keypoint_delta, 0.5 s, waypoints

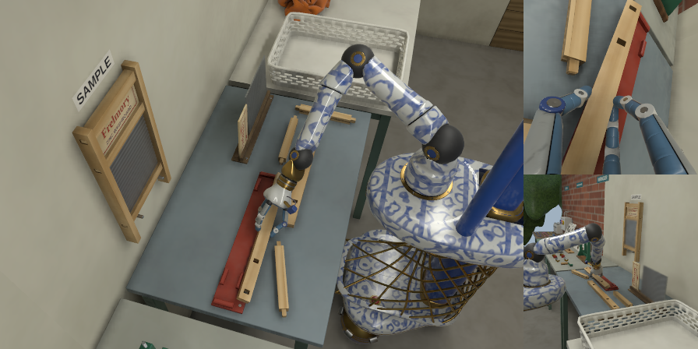R -15 1252 735, -48 68 -55, -88 -34 34, 24, tips 0 -39 150, 7 7 149, -8 8 148. Base. Camera 1291, -1 80 60, 100 1 0

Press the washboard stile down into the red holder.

R500493499485494506513505496t500518496i496484493m507483492 B500500500
